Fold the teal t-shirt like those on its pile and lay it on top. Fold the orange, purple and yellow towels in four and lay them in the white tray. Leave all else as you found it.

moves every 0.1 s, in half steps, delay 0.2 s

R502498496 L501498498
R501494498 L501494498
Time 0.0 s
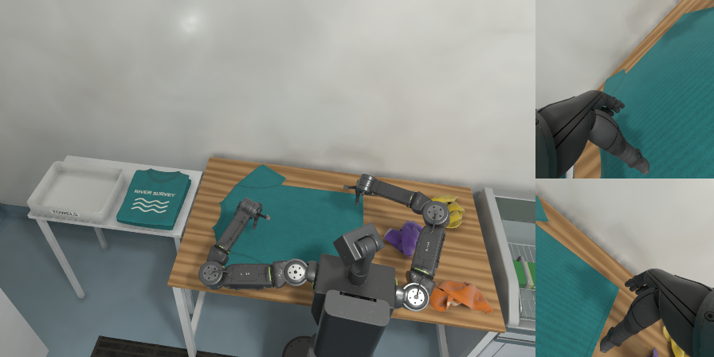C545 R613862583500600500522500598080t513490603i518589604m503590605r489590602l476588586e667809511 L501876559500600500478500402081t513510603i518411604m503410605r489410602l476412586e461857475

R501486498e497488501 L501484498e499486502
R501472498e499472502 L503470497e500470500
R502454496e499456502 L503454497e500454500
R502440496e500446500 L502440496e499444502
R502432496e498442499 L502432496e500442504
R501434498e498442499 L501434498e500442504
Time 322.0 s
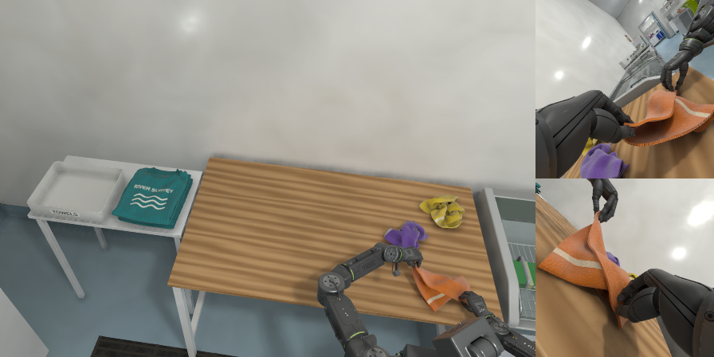C545 R712901475489582556485443580020t513526605i519559607m503559607r488562604l475564594e760854373 L664876502541591509412542481000t513467605i519457606m504457606r489462602l476460592e566840451

hold
R499496497
hold
hold
hold
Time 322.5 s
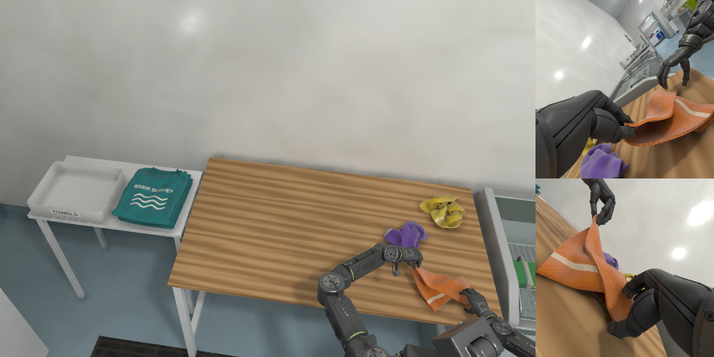C545 R712899474489582556485443580051t513508604i518571606m503571606r490572602l477573592e761852372 L664876502541591509412542481000t513467605i519457606m504457606r489462602l476460592e566840451

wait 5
R498498504490504498500t500506500i500496500m500495500r500495500l500495500
R501500509477506497500
R499500513469508496500t500506500i500496500m500495500r500495500
R501502513465508496500t500504500i500495500m500495500r500495500l500497500
R502500512465510496500t500502500i500499500m500499500r500494500l500495500
R502500512463510495500t501512498i500493499m500496499r500494500l500495500
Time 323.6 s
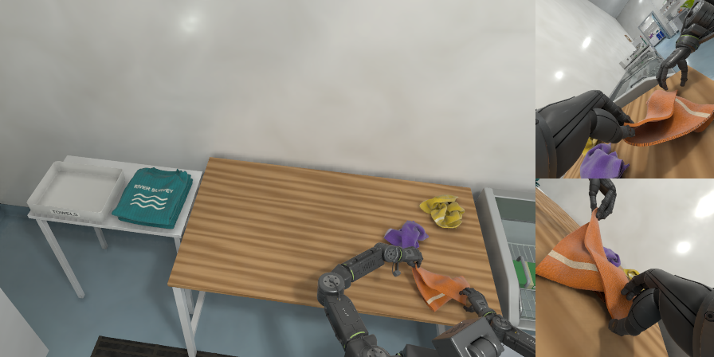C545 R712899476491587549486450586042t513513604i518568606m503567606r490567602l477568592e761849376 L664876502541591509412542481000t513467605i519457606m504457606r489462602l476460592e566840451

R502502512463510495500t500502500i500498500m500498500r500498500l500498500
R501502513463510495500t501511498i500492499m500495499r500496500l500496500
R499502513463508495500t499495501i500501500m500501500r500503500l500502500e486464555
R499502513466508494500e481470557
R501510509476506496500e486480540
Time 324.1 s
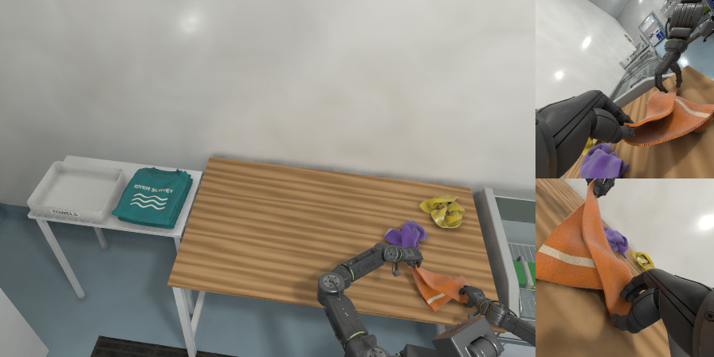C545 R713901478496597526492474596029t513520604i518562605m503562605r490561602l477563592e760842386 L664876502541591509412542481000t513467605i519457606m504457606r489462602l476460592e566840451

R500518506t500497500m500501500
R499526502
R499528502
R500524500
Ri500502501
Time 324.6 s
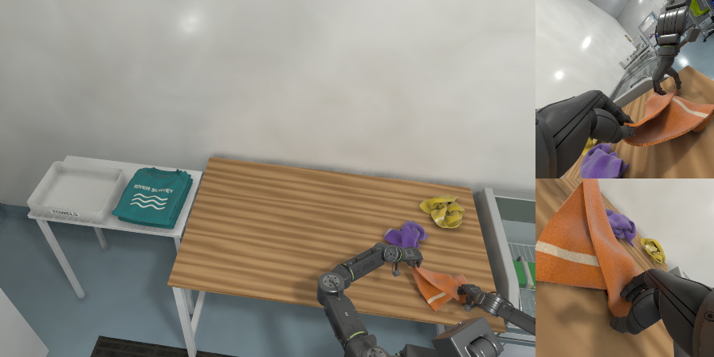C545 R713903479499599511495489599034t512516604i518563605m503563605r490564602l477565592e757838393 L664876502541591509412542481000t513467605i519457606m504457606r489462602l476460592e566840451

Lt504466481
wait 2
Rm501500501
Rr500499500
Rt500505500i500497500m500496500r500495500l500496500
Ri500496501m500495500
Rm500495499r500495500l500496500
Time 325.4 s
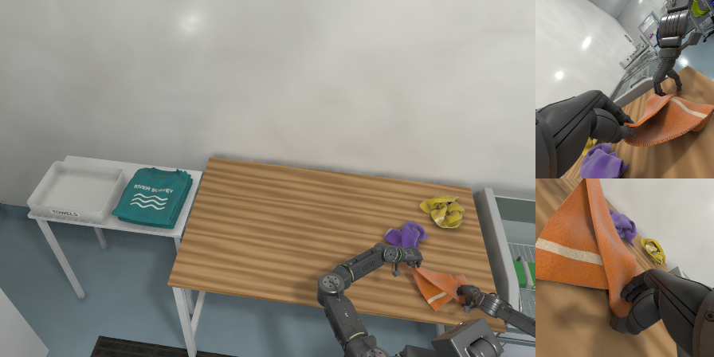C545 R713904480499599512495488599034t513516604i518562605m504563605r490564602l477565592e757840393 L663876502542591509412542481000t513467605i519457606m504457606r489462602l476460592e566840451

Rt500504500m500495500r500495500l500495500
Rt500503500i500501500m500495500r500495500l500495500
Rt500503500m500496500r500495500l500495500
Rt500504500m500495500r500495500l500494500
Rm500495500r500495500l500494500
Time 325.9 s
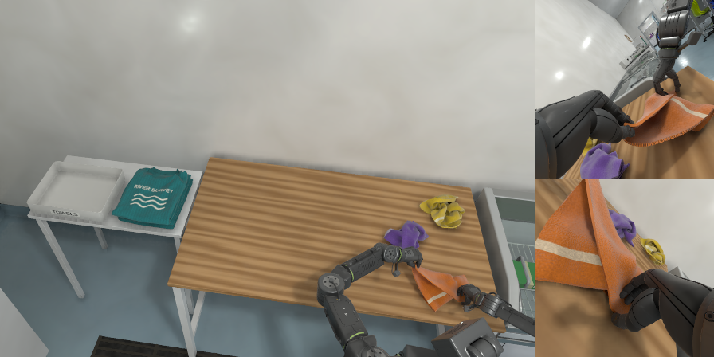C545 R713904480499599512495488599024t513522604i518560605m504556605r490556602l476558592e757839393 L663876502542591509412542481000t513467605i519457606m504457606r489462602l476460592e566840451

Rt500504500i500501500m500495500r500495500l501494500
Rt500504500m500495500r500495500l501494500
Rt500504500i500502501m500495500r500494500l500494500
Rt500504500m500495500r500494500l500494500
Rt500504500m500495500r500494500l500494500
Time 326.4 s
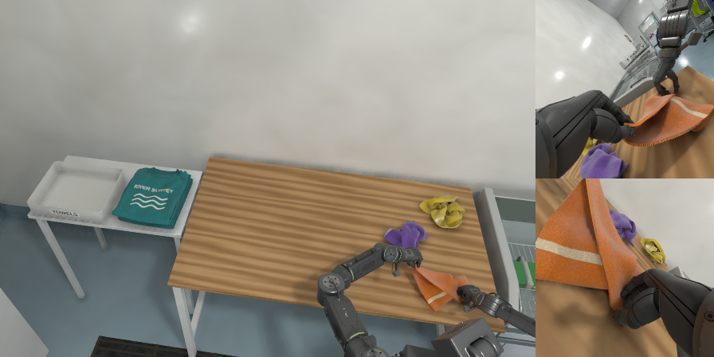C545 R713904480499599512495488599016t513527604i518562604m504549605r490549602l477550592e757840393 L663876502542591509412542481000t513467605i519457606m504457606r489462602l476460592e566840451

Rt500504500m500495500r500494500l500494500
Rt500504500m500495500r500495500
Rt499505500m500494500
Rt499506500
Rt499506500m500496499
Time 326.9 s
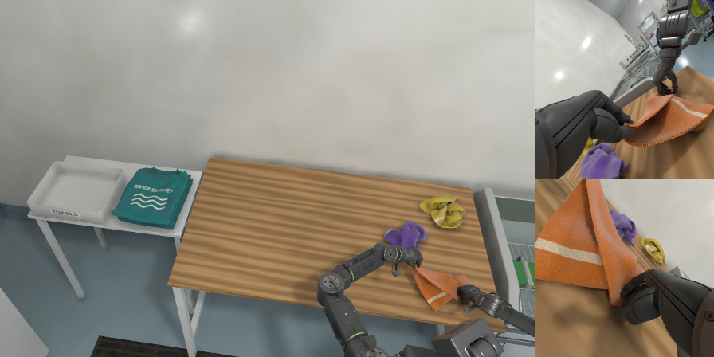C545 R713904480499599512495488599009t513531605i518562605m503543606r489540603l476541592e757840393 L663876502542591509412542481000t513467605i519457606m504457606r489462602l476460592e566840451

Rt500506500
Rt501510497i500498500m500496498r500506500l500505500
Rt502520491i499491499m501493496l501506500
Rt504531483i499484497m501490494r500503500l500504500
Rt503527483i499483496m501491494l500501500
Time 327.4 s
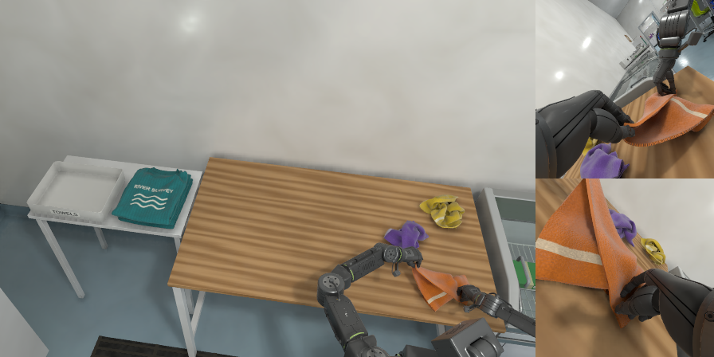C545 R713904480499599512495488599001t513537605i518562605m503540606r490539603l476541592e757840393 L663876502542591509412542481000t513467605i519457606m504457606r489462602l476460592e566840451

Rt502517489m500495496
Rt501513491m500497498
hold
Rm500499500
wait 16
R500506496t501509494i500487497m500501500r500502500l500502500 L501498498
R500496496t499489503i500496499m499511503r499510501l497511502 L501496498
R500488496t498468508i500507501m499529505r499525501l499520501 L503494499
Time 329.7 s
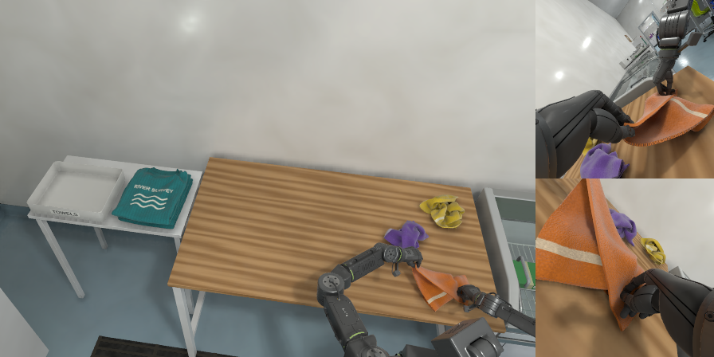C545 R713905480499599512495488599000t515555598i517559604m504531602r490542603l477544592e757840393 L663876502542591509412542481000t513467605i519457606m504457606r489462602l476460592e566840451

R500482496t498454507i500512501m499536505r500527500l500522500
R499478497i500514501m500528503r501519499 L502492496
R499474497503500499500t499476500i500512500m500512499l501511498 L502490494
R499478491511498500500i500508500m500507498r500503499l501507499 L505482493499498502500
R501482483523494503500i500501500 L509472493500498504500
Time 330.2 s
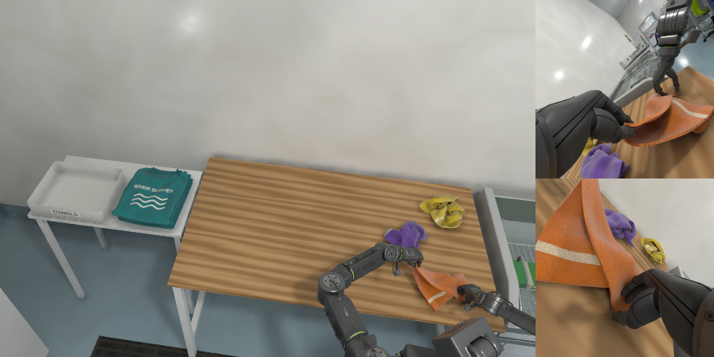C545 R714902480499599510495490599037t513517606i517568605m503564607r489569603l476567593e757838393 L664875502541591509412542481000t513467605i519457606m504457606r489462602l476460592e566839451

R499488476531492504500i500498500 L513464490500500506500
R501490472533490503500i500496500 L515460491500500506500e515460511
R501490472535490504500 L515458491500500506500
R499492471535490504500 L515458491500500506500
R498492473535490504500 L513458490
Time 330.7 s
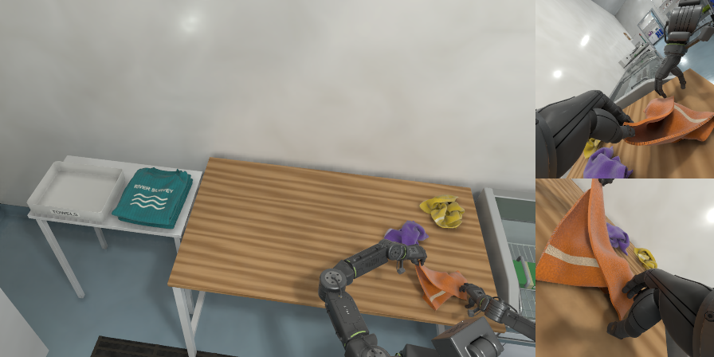C545 R714899477497597525492475596052t512507604i517572605m503571605r489572602l476574592e760840386 L666870501539592508411540480000t513467605i519457606m504457606r489462602l476460592e567834452

R500492474535490504500 L513458490498500506500
R500492474535490504500 L513460490498500506500
R500494474533490505500 L513460490498500506500
R500496480524492504500 L510472491
hold
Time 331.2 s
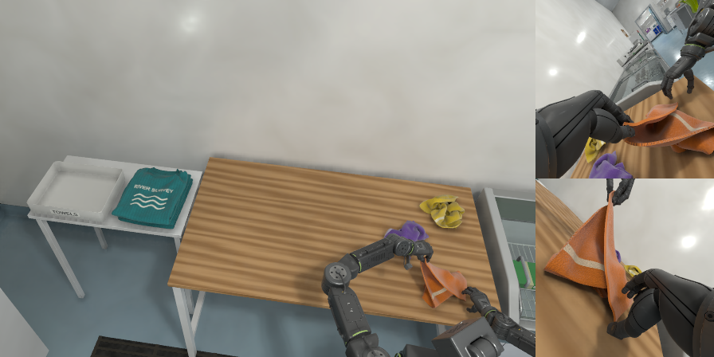C545 R714897473492588547487452587051t512507604i517571605m503571605r489572602l476574592e762845374 L669862499535593508409536479000t513467605i519457606m504457606r489462602l476460592e569827454

hold
hold
hold
hold
R499498497
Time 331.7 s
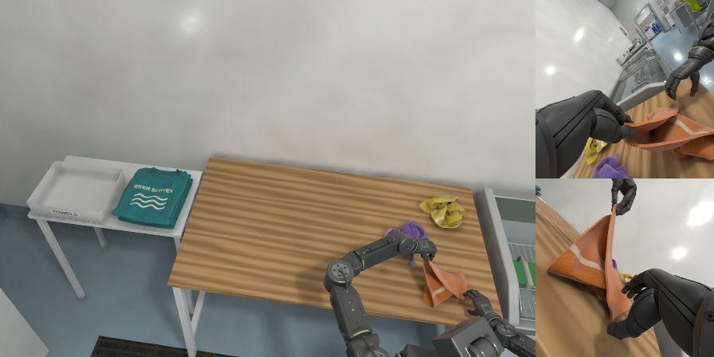C545 R714896471489582556484443581051t512507604i517571605m503571605r489572602l476574592e762848369 L670859499534594507408534479000t513467605i519457606m504457606r489462602l476460592e570825454

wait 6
R497498501
R494502510506504500500
R490508524513508501500e485530520
R486512533518512503500
R484514539521512502500
R484514539521512502500
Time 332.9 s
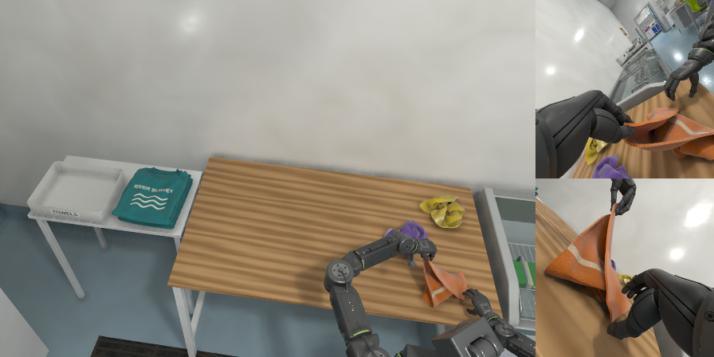C545 R713897473490580558486441579051t512507604i517571605m503571605r489572602l476574592e762850370 L670859499534594507408534479000t513467605i519457606m504457606r489462602l476460592e570825454

R485514537521512502500
R489510532
R491508527
R494504524
R495502522
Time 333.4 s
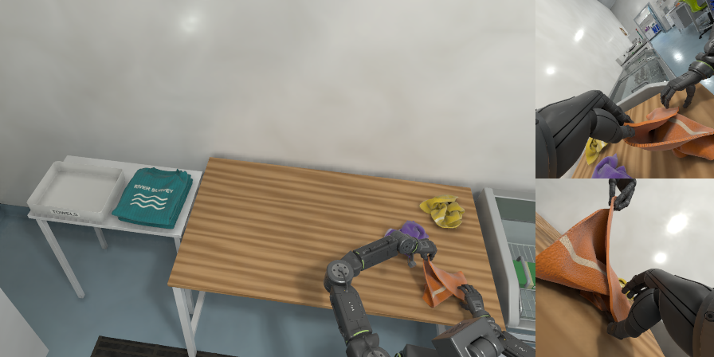C545 R711899481493572569493430571051t512507604i517571605m503571605r489572602l476574592e756861375 L670859499534594507408534479000t513467605i519457606m504457606r489462602l476460592e570824454

R498502521
R497502518
R496500514
hold
R499498502
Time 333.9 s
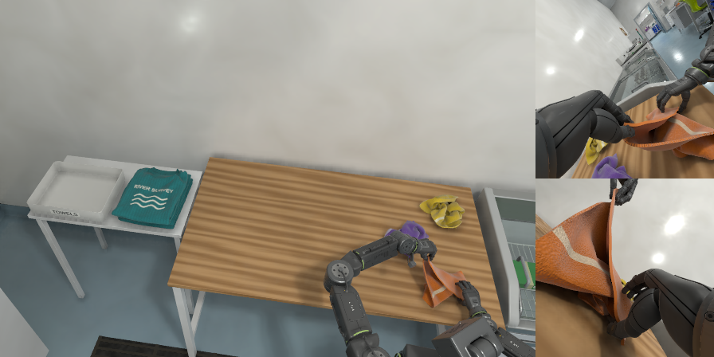C545 R710900486494571570494430571051t512507604i517571605m503571605r489572602l476574592e753863378 L670859499534594507408534479000t513467605i519457606m504457606r489462602l476460592e570824454

hold
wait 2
R498500499t500503500i500497500m500497500r500497500l500498500
Rt500505500i500495500m500495500r500495500l500495500
R499500502i500495500
R499500502t500505500i500495500m500495500r500495500l500496500
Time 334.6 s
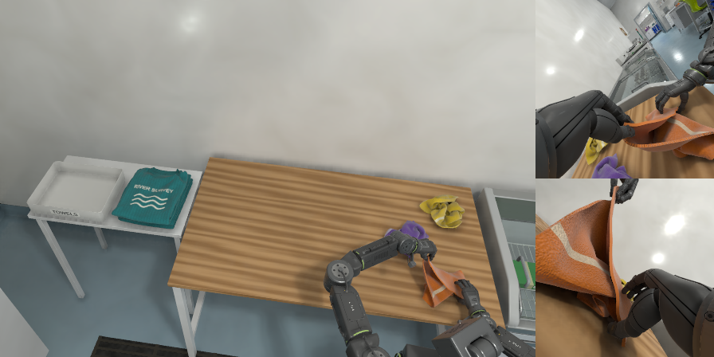C545 R710901487494571570494430571049t512508604i517570605m503570605r489570602l477572592e753864379 L670859499534594507408534479000t513467605i519457606m504457606r489462602l476460592e570824454

R499500502t500504500i500495500m500495500r500495500l500496500
Rt500504500i500495500m500495500r500495500l500496500
Rt500504500i500495500m500495500r500495500l500496500
R498498499t500504500i500495500m500495500r500495500l500496500
Rt500504500i500495500m500495500r500495500l500496500
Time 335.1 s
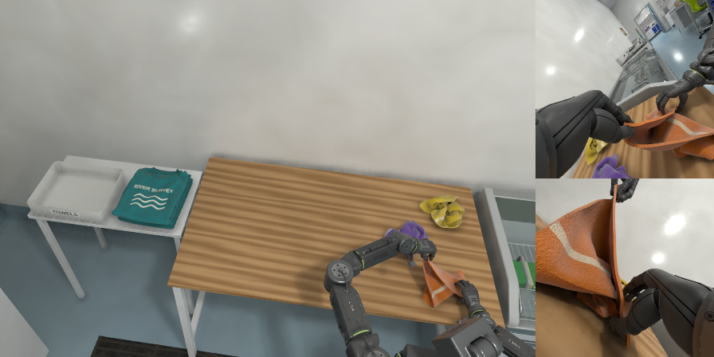C545 R710901488494571570494430571035t512515604i517563605m503562605r489563602l476565592e752864379 L670859499534594507408534479000t513467605i519457606m504457606r489462602l476460592e570824454

Rt500504500i500495500m500495500r500495500l500496500
Rt500504500i500495500m500495500r500495500l500495500
Rt500504500i500495500m500495500r500495500l501495500
Rt500505500i500494500m500495500r500495500l501494500
Rt500505500i500494500m500495500r500495500l500494500
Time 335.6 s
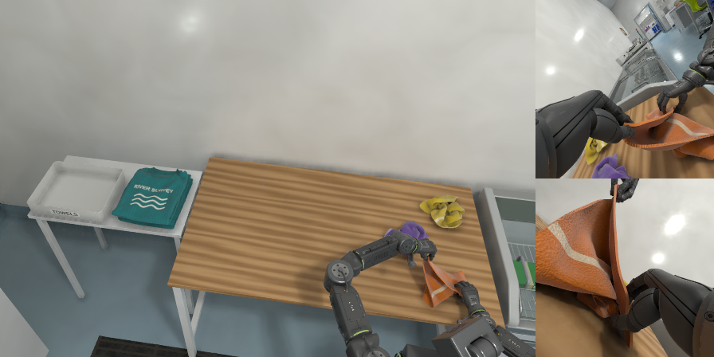C545 R710901488494571570494430571023t512520605i517556606m503555605r489555602l476559592e752864379 L670859499534594507408534479000t513467605i519457606m504457606r489462602l476460592e570824454

Rt500505500i500494500m500495500r500495500l500495500
Rt500505500i500493500m500495500r500495500l500494500
Rt500506500i500493500m500495500r500495500l500494500
Rt500506500i500492499m500495500r500495500l500494500
Rt501507500i500491498m500494500r500494500l500494500
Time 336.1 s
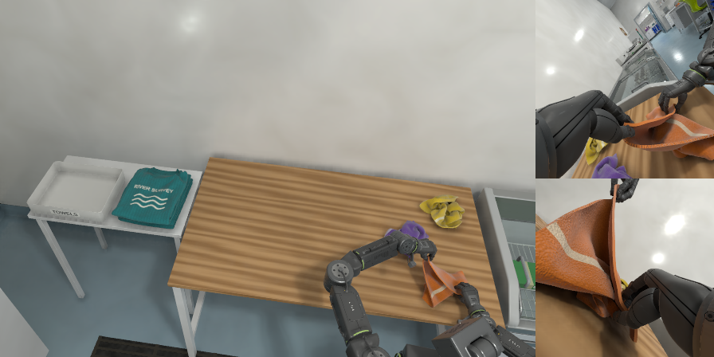C545 R710901488494571570494430571010t512525605i517549606m503548606r489548602l477551592e752864379 L670859499534594507408534479000t513467605i519457606m504457606r489462602l476460592e570824454

Rt501509499i500491497m500493499r500494500l500494500
Rt501505499m500493499r500494500l500494500
Rt501509498i499495498m500497498
Rt502522493i498489496m501494497
Rt504534486i498483493m501491495
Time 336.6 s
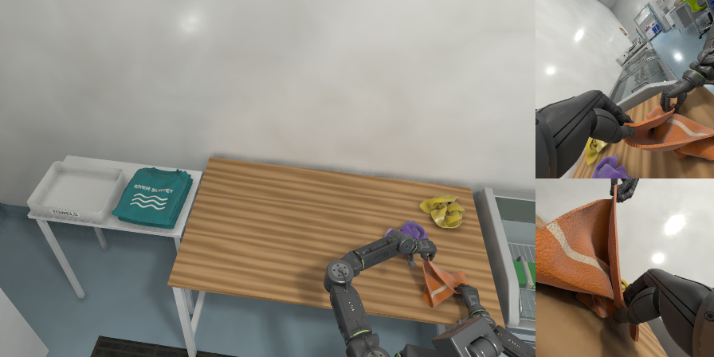C545 R710901488494571570494430571006t512526606i518545606m503544607r489540603l476542592e752864379 L670859499534594507408534479000t513467605i519457606m504457606r489462602l476460592e570824454

Rt505539480i498478490m501489494
Rm501488493
hold
Rt506538480i498478489
R498500499
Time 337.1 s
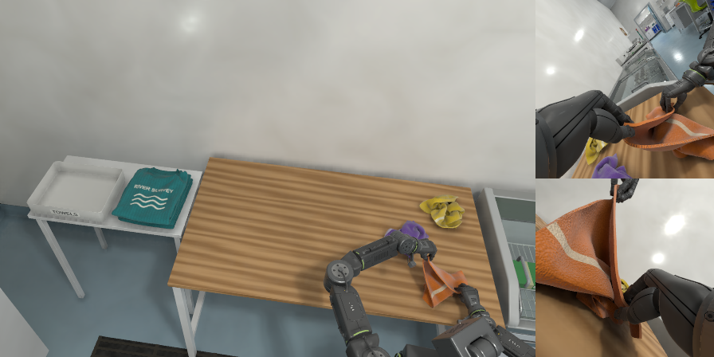C545 R710901488494571570494429571003t512529606i518544606m504544607r489539603l476540592e752864379 L670859499534594507408534479000t513467605i519457606m504457606r489462602l476460592e570824454

Rm497488494
hold
hold
hold
R494478498495500502500 L482492497494490498500
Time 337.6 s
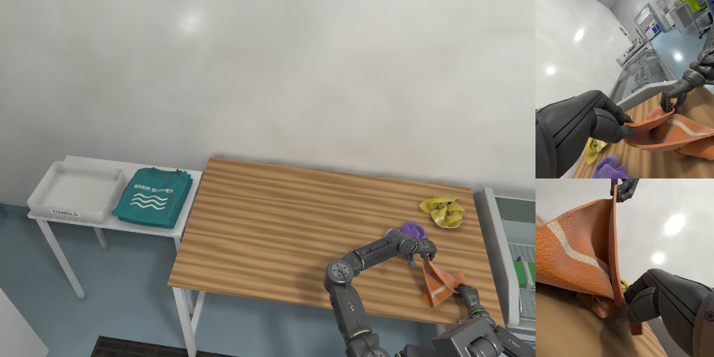C545 R710901488494571570494429571002t511528606i518544606m502544606r489539603l476540592e752864379 L670859499534594507408534479000t513467605i519457606m504457606r489462602l476460592e570824454

R491458496488500504500 L465488496490480494500
R485442494483498504500 L450484494486474492500
R483436493479498504500e516460513 L445484492484472491500e445474481
R483432493479498504500e524430525 L443484491482470490500e445472481
R485430494479496504500e523424529 L445486492482470490500e446472480
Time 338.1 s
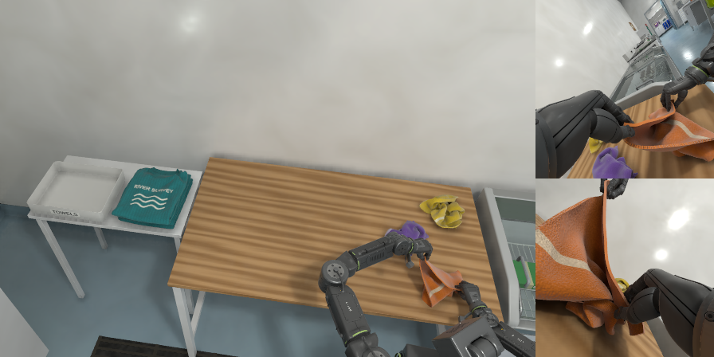C545 R709895487492575566495434575002t511528606i518543606m502543606r489539603l476540592e755860381 L665857498536593505412536468000t513467605i519457606m504457606r489462602l476460592e566823453

R485430494479498504500e520420530 L445488492481470488500e449474477
R484430496479498504500 L447488493483470489500e452474476
R480428496479498504500 L447490491482470490500e454472474
R480428496479498504500 L450490490482470490500
R478428495478496506500 L451492488482470490500
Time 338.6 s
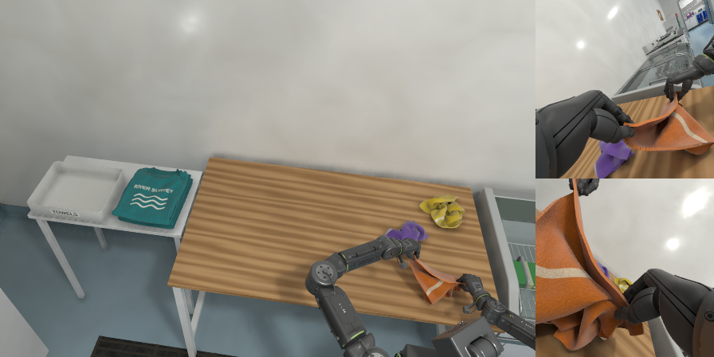C545 R705881487489584554496445584002t511528606i518543606m502543606r489539603l476540592e759846385 L654855497542591502424537446000t513467605i519457606m504457606r489462602l476460592e554817448

R477428497478496506500 L453492489480470490500
R475426498478498506500 L454492490482470490500
R475426498479498504500 L455492488482468490500
R473426497479498504500 L457492489482468490500
R472426499479498504500 L458492487482468490500
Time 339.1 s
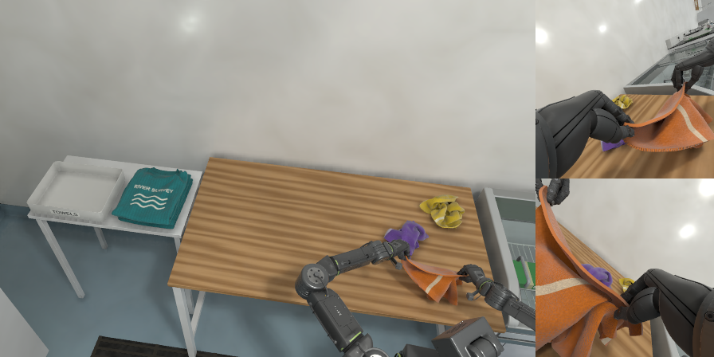C545 R701867486485590540496459591002t511528606i518543606m502543606r489539603l476540592e759834390 L645853496548588501440533427000t512467605i519457606m504457606r489462602l476460592e545813442

R470428498479498504500e486448533 L460492488482470490500
R470432498481496505500 L463492489482472490500
R477450497486498503500 L473492491488480493500
L488496493493488495500
L495496496
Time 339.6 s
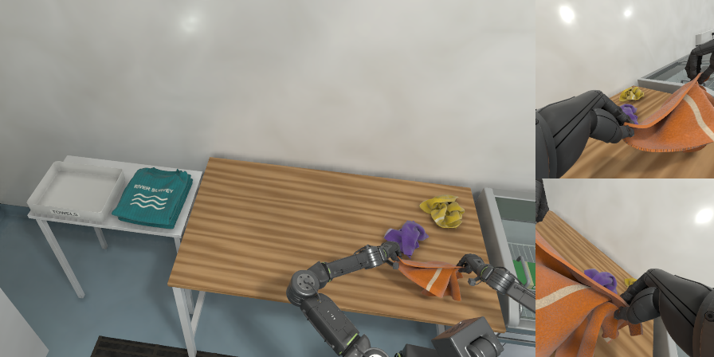C545 R695853486482595527495472596002t511528606i518543606m502542606r489539603l476540592e757825396 L637852494554584501460527413000t512466605i519457606m504457606r489462602l476460592e538814437

hold
hold
hold
hold
hold
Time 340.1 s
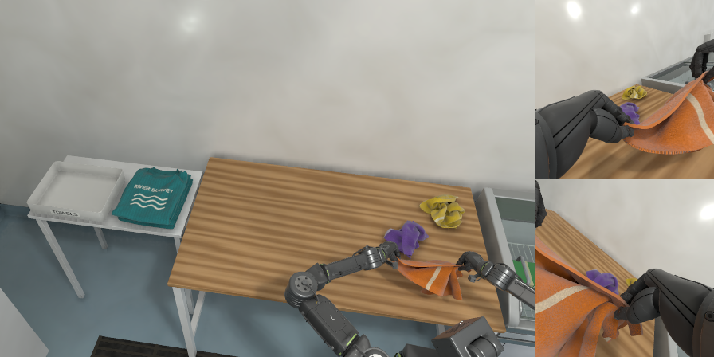C545 R694851486482595525495474596002t511528606i518543606m502542606r489539603l476540592e756822398 L636851493555584501463526411000t512466605i519457606m504457606r489462602l476460592e537815436

R501498498 L502500496
hold
hold
hold
hold
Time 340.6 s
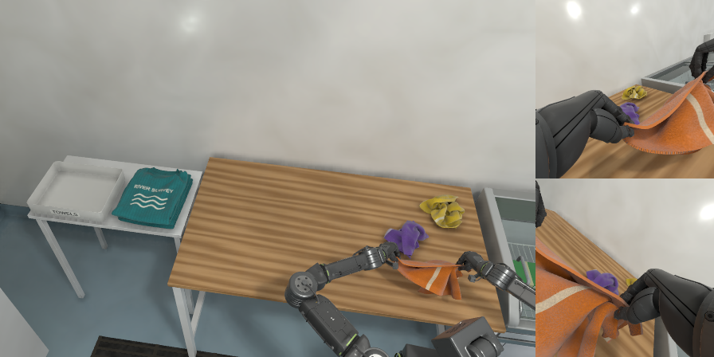C545 R694851486482595525495474596002t511528606i518543606m502542606r489539603l476540592e756822398 L636851493555584501463526411000t512466605i519457606m504457606r489462602l476460592e537815436

hold
R500492496 L499494497
R500484496e499486502 L499484497e504482502
R501472498e499474502 L499472497e504470502
R501460498e499462502 L501460498e503458503
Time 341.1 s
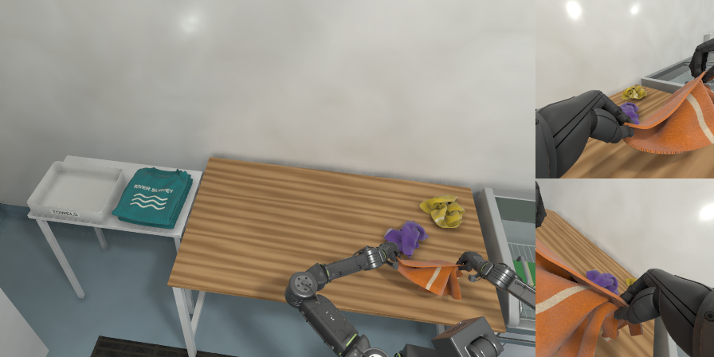C545 R694850485482595525495474596002t511528606i518543606m502542606r489539603l476540592e756822398 L636851493555584501463526411000t512466605i519457606m504457606r489462602l476460592e537815436

R501450498e499452502 L502450496e503452503
R499440497e499444502 L501440498e503444503
R499430497e499438502 L499430497e502438501
R499434497e499440502 L499432497e502438501
R499434497e499440502 L499434497e502440501
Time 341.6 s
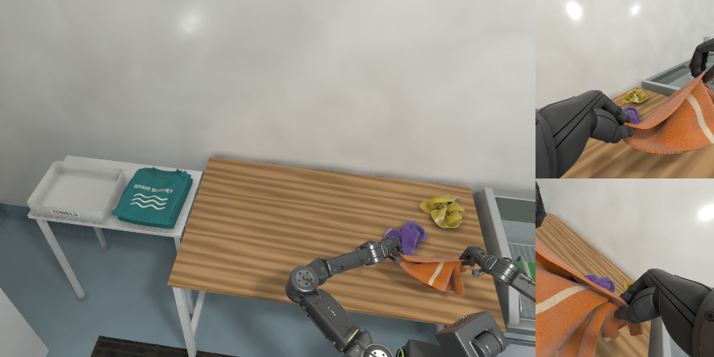C545 R694841486482595525495474596002t511528606i518543606m502542606r489539603l476540592e756814397 L636842493555584501463526411000t512466605i519457606m504457606r489462602l476460592e537807436

R499442497e499444502 L499442497e503444503
R501440498e499442502 L501440498e503442503
R501440498e499442502 L501440498e503442503
R499438497e499440502 L502440496e503440503
R500440496e499440502 L500440496e502440501
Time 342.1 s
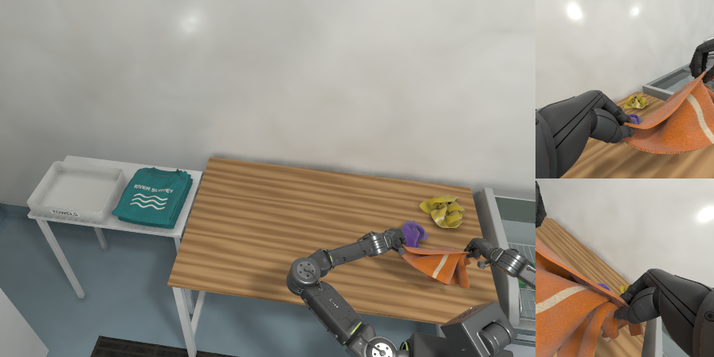C545 R694829486482595525495474596002t511528606i518543606m502542606r489539603l476540592e756802398 L636829493555584501463526411000t512466605i519457606m504457606r489462602l476460592e537794436

R500446496e499446502 L500446496e502446501
R499448497e499452502 L499448497e502450501
R501452498e499456502 L499452497e503454503
R501448498e499450502 L501448498e503450503
R501446498e499446502 L499446497e503446503
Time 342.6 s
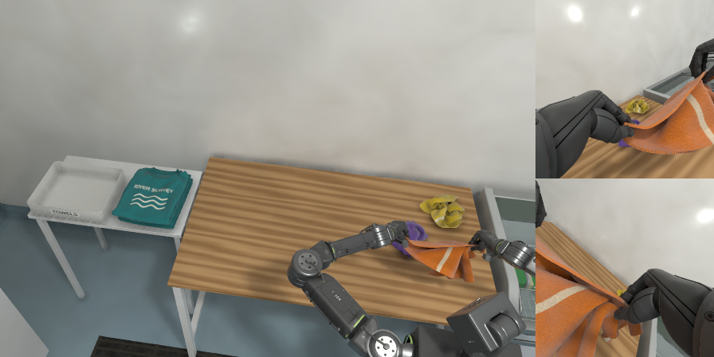C545 R694817485482595525495474596002t511528606i518543606m502542606r489539603l476540592e756791397 L636818493555584501463526411000t512466605i519457606m504457606r489462602l476460592e537783436

R499440497e499442502 L499440497e503442503
R499438497e499440502 L499440497e503440503
R499438497e499440502 L499438497e503440503
R499438497e499440502 L501440498e503440503
R499438497e499440502 L501438498e503440503
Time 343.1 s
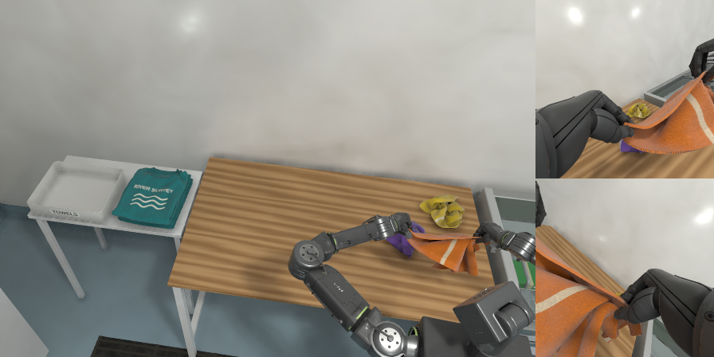C545 R694806486482595525495474596002t511528606i518543606m502542606r489539603l476540592e756779397 L636806493555584501463526411000t512466605i519457606m504457606r489462602l476460592e537772436

R500438496e499440502 L502438496e503438503
R500438496e499440502 L500438496e502438501
R502442496e499444502 L500442496e502442501
R501448498e499450502 L499450497e503448503
R501460498e499454502 L499460497e503454503
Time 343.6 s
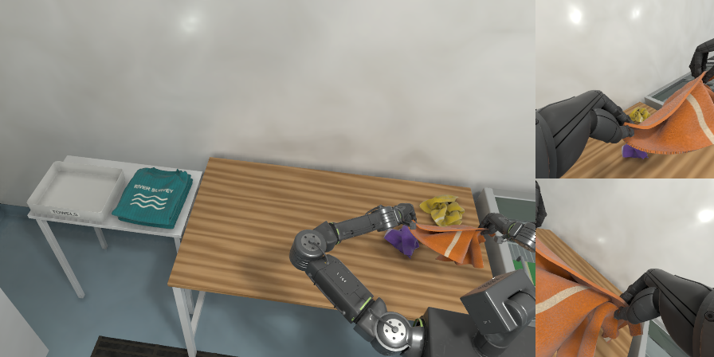C545 R694794485482595525495474596002t511528606i518543606m502542606r489539603l476540592e756767397 L636794493555584501463526411000t512466605i519457606m504457606r489462602l476460592e537759436

R499472497e499466502 L501472498e501466503
hold
hold
hold
hold
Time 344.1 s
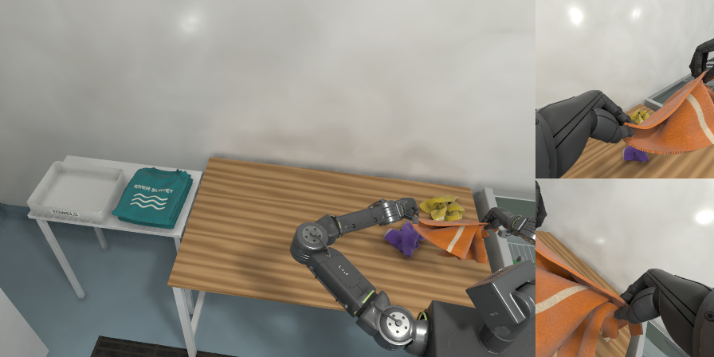C545 R694788485482595525495474596002t511528606i518543606m502542606r489539603l476540592e756759397 L636788493555584501463526411000t512466605i519457606m504457606r489462602l476460592e537751436

hold
hold
hold
hold
hold
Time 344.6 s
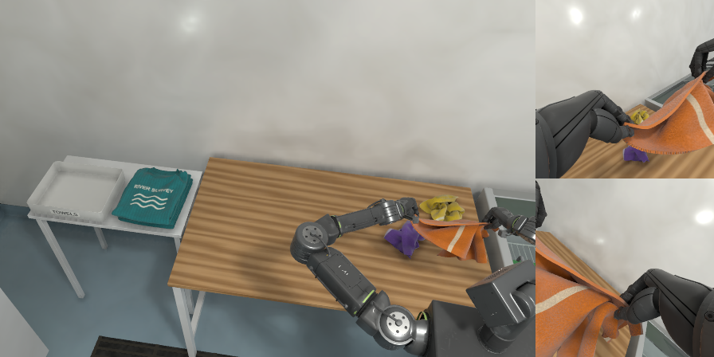C545 R694787485482595525495474596002t511528606i518543606m502542606r489539603l476540592e756758397 L636788493555584501463526411000t512466605i519457606m504457606r489462602l476460592e537751436

hold
hold
hold
hold
hold
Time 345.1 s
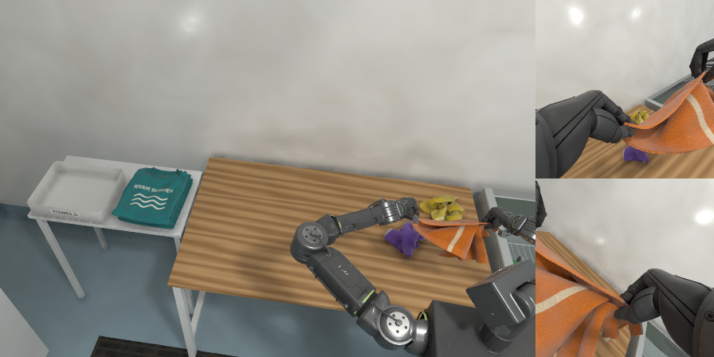C545 R694787486482595525495474596002t511528606i518543606m502542606r489539603l476540592e756758397 L636788493555584501463526411000t512466605i519457606m504457606r489462602l476460592e537751436

hold
hold
B500504500
B501510501
B502517502
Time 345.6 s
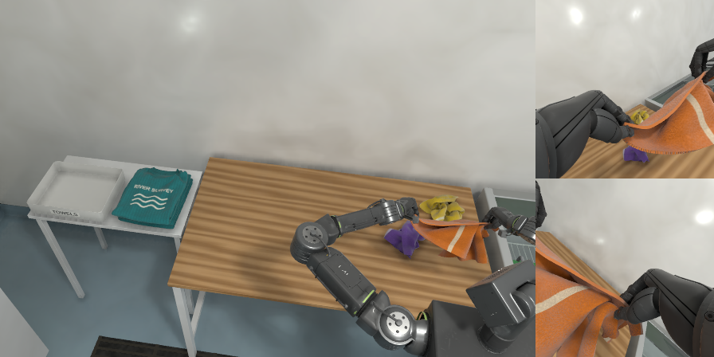C545 R694787486482595525495474596002t511528606i518543606m502542606r489539603l476540592e756758397 L636788493555584501463526411000t512466605i519457606m504457606r489462602l476460592e537751436

B502525503
B503532503
B504538504
B504543505
B504548505
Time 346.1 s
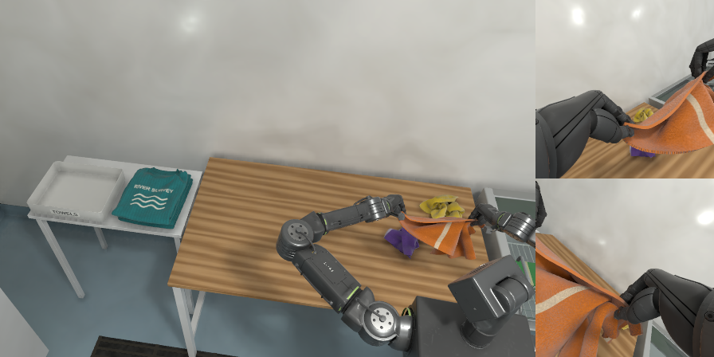C545 R681787490481595525494474596002t511528606i518543606m502542606r489539603l476540592e745758402 L623787497555584502464526410000t512466605i519457606m504457606r489462602l476460592e526751438

B505553505
B505557506
B505560507
B505562507
B506564507
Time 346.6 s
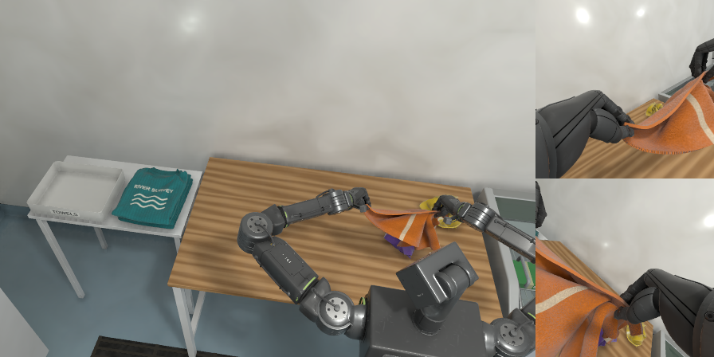C545 R651787499481595524492474596002t511528606i518543606m502542606r489539603l476540592e718758411 L593787505555584503466526410000t512466605i519457606m504457606r489462602l476460592e498751444

L497498497 B506565507
B506565507
B505564506
B505562506
B505559506
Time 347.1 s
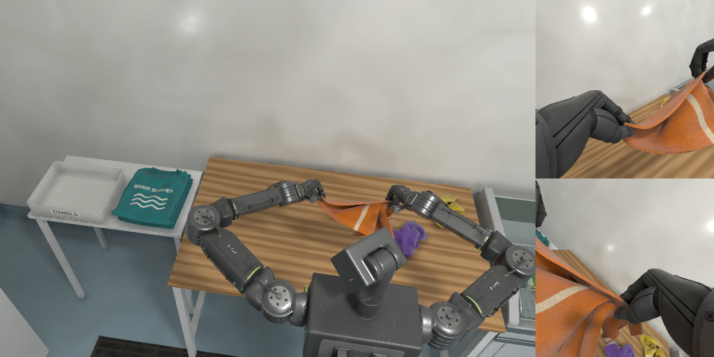C545 R612787509480595524490474596002t511528606i518543606m502542606r489539603l476540592e683758424 L554788514555584504468526409000t512466605i519457606m504457606r489462602l476460592e462751450

B505558506
B505553506
B505548506
B504542505
B503535503
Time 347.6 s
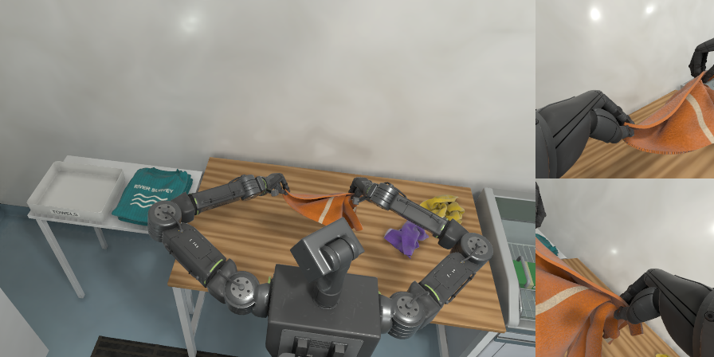C545 R580787517480595523488474596002t511528606i518543606m502542606r489539603l476540592e648758437 L521787520555584506471526408000t512466605i519457606m504457606r489462602l476460592e426751453

B502529502
B502522502
B502515502
B501508501
hold
